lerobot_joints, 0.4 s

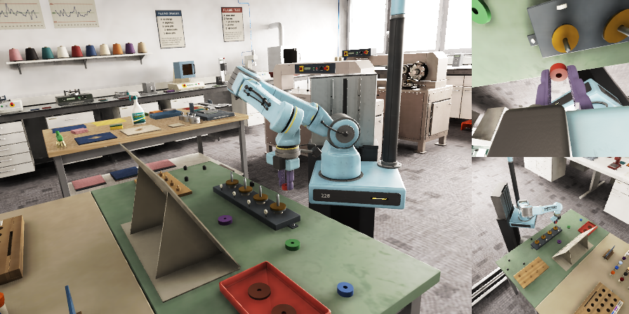R joints -105 -59 -92 124 -90 85 59, 436 -135 114, 0 0 -100, -64 -77 0, 24. Torso joints 525. Base. Camera 1317 25 481, -90 -32 -29, -31 95 -8
{"j1.pos": -105.1, "j2.pos": -59.3, "j3.pos": -92.4, "j4.pos": 123.9, "j5.pos": -89.5, "j6.pos": 85.1, "j7.pos": 59.1, "grip.pos": 34, "t1.pos": 525.3, "forward.pos": 0.0, "left.pos": 0.0, "turn_left.pos": 0.0}

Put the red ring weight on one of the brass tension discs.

{"j1.pos": -91.2, "j2.pos": -58.7, "j3.pos": -91.1, "j4.pos": 124.6, "j5.pos": -88.8, "j6.pos": 85.7, "j7.pos": 46.1, "grip.pos": 20, "t1.pos": 524.7, "forward.pos": -0.1, "left.pos": -0.1, "turn_left.pos": 0.0}
